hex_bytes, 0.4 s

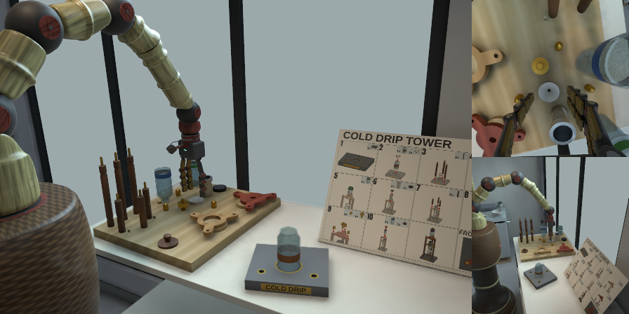R -169 520 1337, 0 100 1, -68 0 73, 75. Base. Camera 1403, -1 29 96, 100 4 0

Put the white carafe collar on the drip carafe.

7F97EA8018008008006E8800800800
